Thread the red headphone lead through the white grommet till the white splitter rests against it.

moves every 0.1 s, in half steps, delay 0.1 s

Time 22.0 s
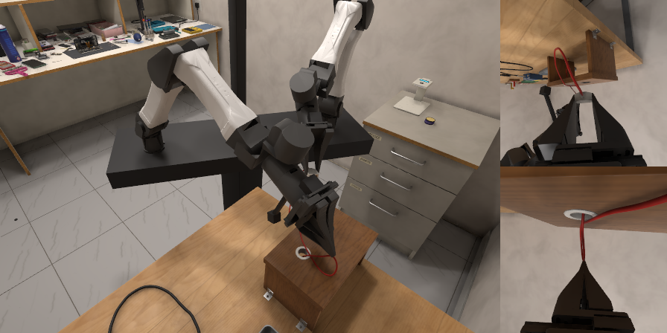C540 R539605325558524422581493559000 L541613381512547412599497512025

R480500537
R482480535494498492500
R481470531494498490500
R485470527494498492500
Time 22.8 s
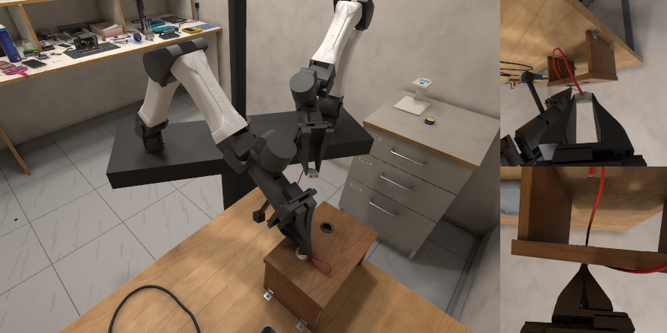C540 R532613332558528423581494559000 L541613381512547412599497512025

hold
R504466508
hold
hold
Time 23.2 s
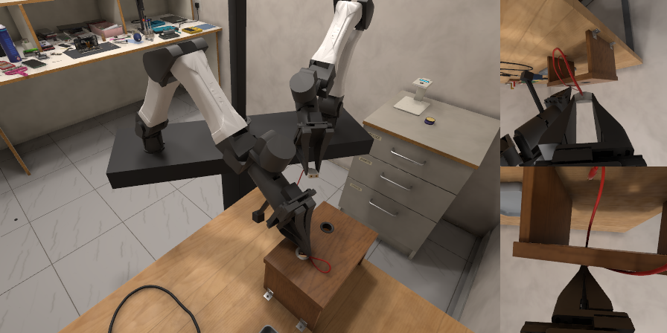C540 R532613332558528423581494559000 L541613381512547412599497512025

hold
R508452504496498492512 L506484500504504498500
R510440502494500492525 L506474500510510496500
R497440514494502490500 L512456495516514493500
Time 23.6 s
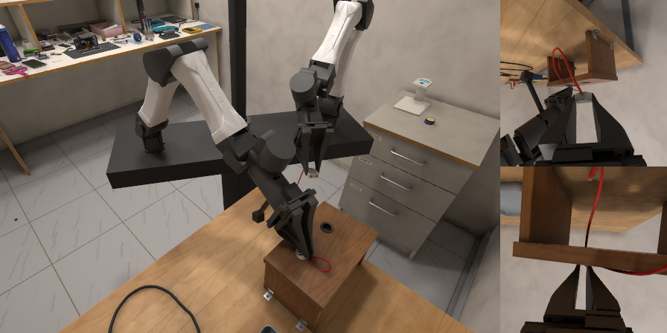C540 R532613332558528423581494559025 L542613382512548413599496512025

R479440531494504490505 L515434487516514493500
R459440558495506488500 L517410475
R442450583499506486505 L519400469506512498500
R440464593511504479500 L518414461508512496500
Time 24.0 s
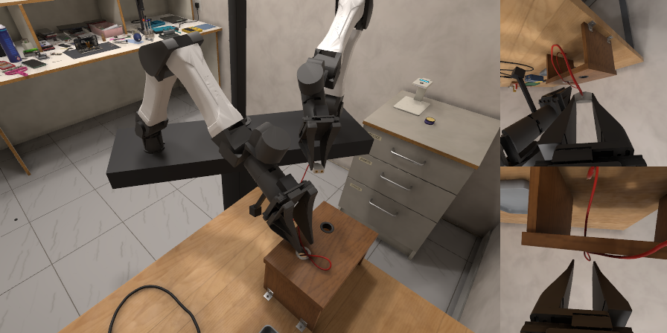C540 R528610337557528423581494558035 L544603378510551415600495508025

R446478595523504473504 L516428453510516496500
R452494586538504466500 L511428443508524496500
R458510578552504461503 L507430436504532498500
R465516568556504457500 L507430434502538498500
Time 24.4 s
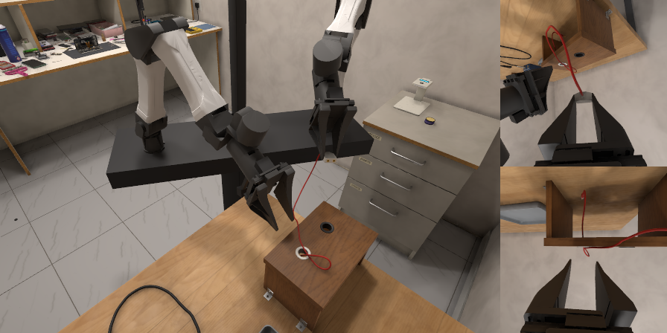C540 R520609349559531425581480555042 L547591369506551414600495504025

R471518557558504457504 L507424432496542500500
R474504535550506452500 L509422432494544500500
R483490517541510446500 L513428431494542500500
R492504506535516442500 L517434433496540500500
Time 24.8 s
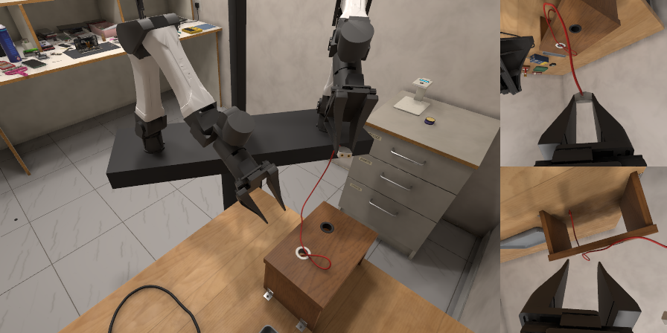C540 R516613355562536431577454545046 L550579359493547412599496490025

R500522498531520440503 L521438433498536500500
R506544496531520442500 L525440435498532500500
R508574494534520450500 L529442437498528500500
R502600498536518462500 L529446443498522498500
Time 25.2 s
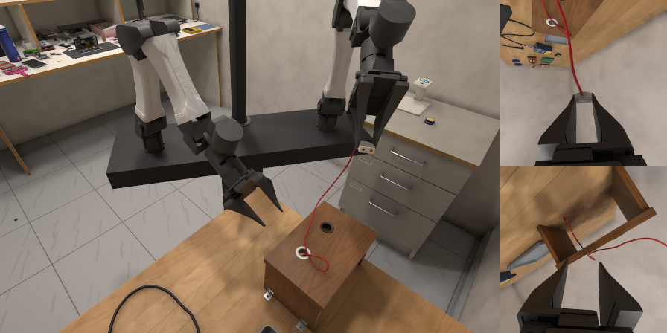C540 R515616354564531430569435533049 L554571350484544412598497480025

R494602502535514474500 L530452449498514498500
R488592507527510489500 L528460457496508498500
R484580509520506499500 L526466463496502498500
R484558509512502503500 L523478473498500498500
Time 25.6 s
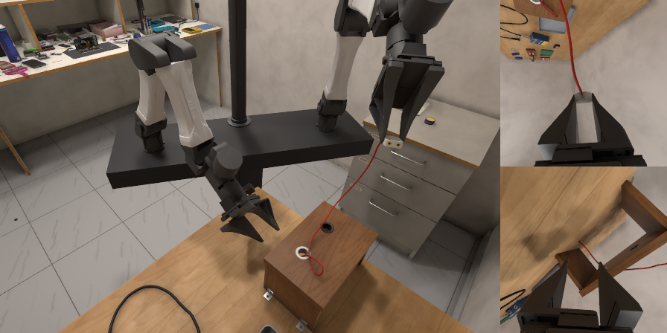C540 R514633355561538431565426516049 L559561342480540410597496476025

hold
hold
hold
R494514502
